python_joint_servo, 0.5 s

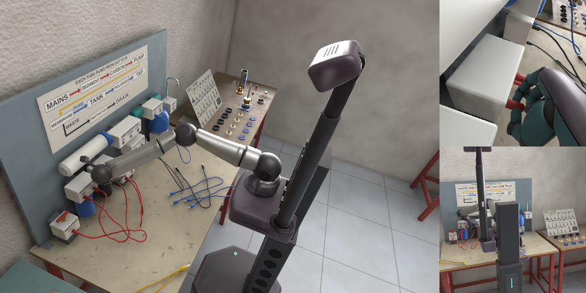R joints -5 83 59 50 78 -91 -25, 714 164 178, 39 -1 -92, -4 -100 0, 0, tips 13 40 103, 18 61 107, 6 45 62, -10 44 55, -22 42 50. Torso joints 778. Base. Camera 40 881 1161, 19 -76 -62, -93 -35 14
arm.servo_j([-0.086, 1.449, 1.023, 0.880, 1.366, -1.592, -0.436])
arm.gripper.move(0.000)
arm.move_thumb(0.013, 0.040, 0.103)
arm.move_index(0.018, 0.061, 0.107)
arm.move_middle(0.006, 0.045, 0.062)
arm.move_ring(-0.010, 0.044, 0.055)
arm.move_little(-0.022, 0.042, 0.050)
torso.move(0.778)
base.move(0.000, 0.000, 0.000)

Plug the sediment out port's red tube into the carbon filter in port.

arm.servo_j([-0.065, 1.415, 1.034, 0.951, 1.376, -1.616, -0.405])
arm.gripper.move(0.014)
arm.move_thumb(0.015, 0.025, 0.107)
arm.move_index(0.017, 0.071, 0.108)
arm.move_middle(0.006, 0.044, 0.067)
arm.move_ring(-0.010, 0.043, 0.057)
arm.move_little(-0.022, 0.041, 0.051)
base.move(0.001, 0.000, -0.001)
